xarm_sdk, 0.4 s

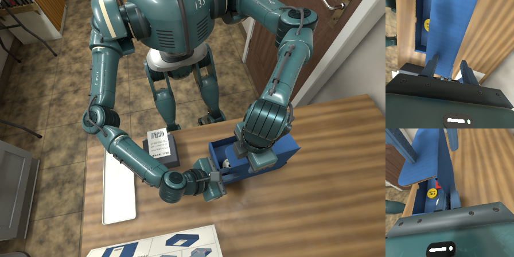R 587 -2 945, 0 86 -51, 100 0 1, 6. L 578 30 1027, 4 2 -100, 100 0 4, 53. Base. Camera 691 -132 1544, -44 9 -90, 32 94 -6
right.set_servo_cartesian([586.7, -2.4, 945.2, 178.9, -59.4, 91.1])
right.set_gripper_position(48)
left.set_servo_cartesian([577.6, 29.7, 1027.1, 177.7, -1.1, 89.9])
left.set_gripper_position(411)
base.move(0.0, 0.0, 0.0)

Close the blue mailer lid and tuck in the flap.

right.set_servo_cartesian([582.5, -5.7, 945.6, 179.3, -59.5, 89.9])
right.set_gripper_position(230)
left.set_servo_cartesian([578.6, 28.2, 1014.2, 179.6, -1.2, 89.8])
left.set_gripper_position(413)
